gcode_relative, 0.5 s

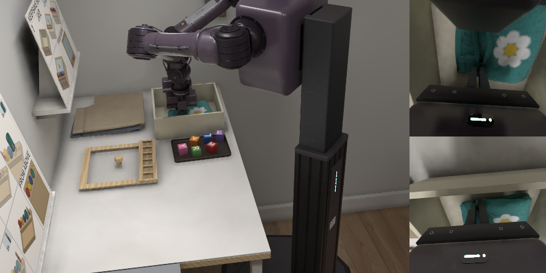R 531 -81 33, -6 7 -100, -74 -67 0, 6. L 454 -5 32, 6 -7 -100, -74 -67 0, 4. Base. Camera -719 1446 1096, 51 -69 -52, -82 -57 -5

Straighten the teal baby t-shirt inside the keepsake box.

T1 G91 G1 X2.5 Y3.1 Z13.1 A0.0 B0.0 C0.0 S7.0
T2 G91 G1 X2.8 Y2.6 Z13.4 A0.0 B0.0 C0.0 S6.2
